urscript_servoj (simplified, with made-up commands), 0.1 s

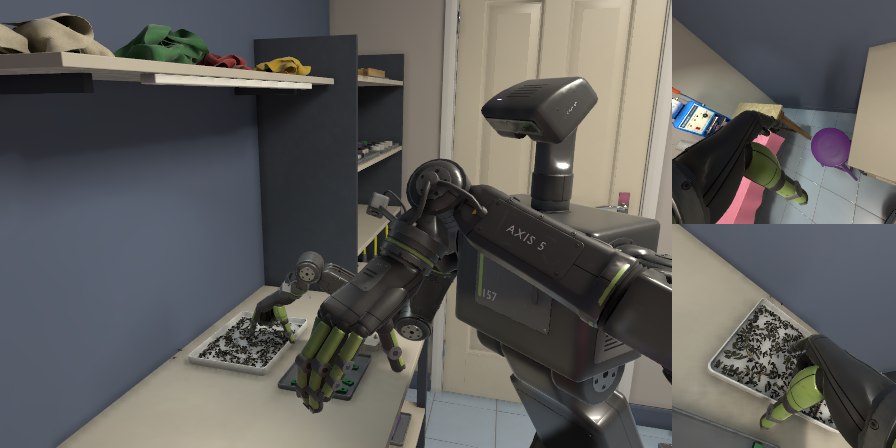R joints -9 27 46 110 19 -84 16, 313 -591 58, 1 0 -100, 65 -76 1, 72, tips 15 -13 123, 15 106 123, 6 44 74, -10 40 66, -22 39 60. L joints 102 40 -73 110 72 -96 66, 489 133 362, 0 0 -100, -100 0 0, 96, tips 15 12 123, 21 -106 124, 4 -106 125, -13 -107 122, -28 -104 102. Torso joints 459. Base. Camera 748 575 662, -46 -85 -24, -88 48 -1
right: servoj([-0.1623, 0.4744, 0.8012, 1.9176, 0.3318, -1.4606, 0.2826])
right: rq_move(63)
right: set_thumb([0.015, -0.013, 0.123])
right: set_index([0.015, 0.106, 0.123])
right: set_middle([0.006, 0.044, 0.074])
right: set_ring([-0.010, 0.040, 0.066])
right: set_little([-0.022, 0.039, 0.060])
left: servoj([1.7739, 0.6958, -1.2756, 1.9129, 1.2544, -1.6822, 1.1494])
left: rq_move(0)
left: set_thumb([0.015, 0.012, 0.123])
left: set_index([0.021, -0.106, 0.124])
left: set_middle([0.004, -0.106, 0.125])
left: set_ring([-0.013, -0.107, 0.122])
left: set_little([-0.028, -0.104, 0.102])
set_torso([0.459])
set_base([0.000, 0.000, 0.0000])

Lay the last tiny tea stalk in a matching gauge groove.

right: servoj([-0.1666, 0.4807, 0.8048, 1.9124, 0.3521, -1.4544, 0.2634])
right: rq_move(72)
right: set_thumb([0.015, -0.008, 0.124])
right: set_index([0.015, 0.098, 0.124])
right: set_little([-0.021, 0.039, 0.060])
set_base([0.000, 0.000, -0.0004])
